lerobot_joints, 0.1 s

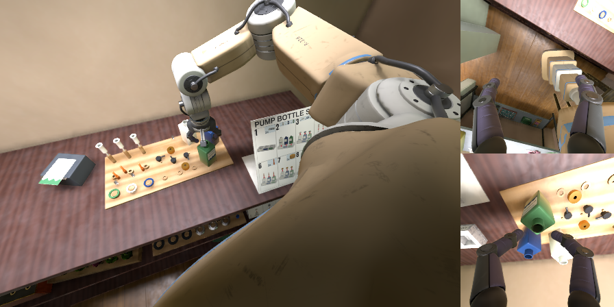R joints 96 34 -118 97 -69 -13 104, 436 -325 954, 19 -17 -97, 66 75 0, 47, tips 0 -32 146, 0 32 147. L joints 154 29 -132 97 -84 52 -131, 355 312 1280, 0 0 -100, 0 -100 0, 126, tips 0 75 146, 0 -74 147. Torso joints 607. Base. Head -48 53. Camera 66 -55 1468, 40 -44 -80, -74 -67 0
{"right_j1.pos": 96.3, "right_j2.pos": 34.3, "right_j3.pos": -117.7, "right_j4.pos": 97.4, "right_j5.pos": -69.0, "right_j6.pos": -12.8, "right_j7.pos": 104.1, "right_grip.pos": 37, "right_thumb_x.pos": 0.0, "right_thumb_y.pos": -32.0, "right_thumb_z.pos": 146.0, "right_index_x.pos": 0.0, "right_index_y.pos": 31.7, "right_index_z.pos": 146.5, "left_j1.pos": 154.4, "left_j2.pos": 28.9, "left_j3.pos": -132.4, "left_j4.pos": 96.7, "left_j5.pos": -83.8, "left_j6.pos": 51.7, "left_j7.pos": -130.7, "left_grip.pos": 100, "left_thumb_x.pos": 0.0, "left_thumb_y.pos": 74.5, "left_thumb_z.pos": 146.0, "left_index_x.pos": 0.0, "left_index_y.pos": -74.0, "left_index_z.pos": 146.6, "t1.pos": 607.2, "forward.pos": 0.0, "left.pos": 0.0, "turn_left.pos": 0.0, "pan.pos": -48.1, "tilt.pos": 53.3}

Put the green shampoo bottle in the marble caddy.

{"right_j1.pos": 94.3, "right_j2.pos": 33.9, "right_j3.pos": -118.1, "right_j4.pos": 96.0, "right_j5.pos": -67.3, "right_j6.pos": -14.2, "right_j7.pos": 103.3, "right_grip.pos": 31, "right_thumb_x.pos": 0.0, "right_thumb_y.pos": -27.0, "right_thumb_z.pos": 146.0, "right_index_x.pos": 0.0, "right_index_y.pos": 26.7, "right_index_z.pos": 146.5, "left_j1.pos": 154.4, "left_j2.pos": 28.9, "left_j3.pos": -132.4, "left_j4.pos": 96.7, "left_j5.pos": -83.8, "left_j6.pos": 51.7, "left_j7.pos": -130.7, "left_grip.pos": 100, "left_thumb_x.pos": 0.0, "left_thumb_y.pos": 74.5, "left_thumb_z.pos": 146.0, "left_index_x.pos": 0.0, "left_index_y.pos": -74.0, "left_index_z.pos": 146.6, "t1.pos": 607.2, "forward.pos": 0.1, "left.pos": 0.0, "turn_left.pos": 0.0, "pan.pos": -48.1, "tilt.pos": 53.3}
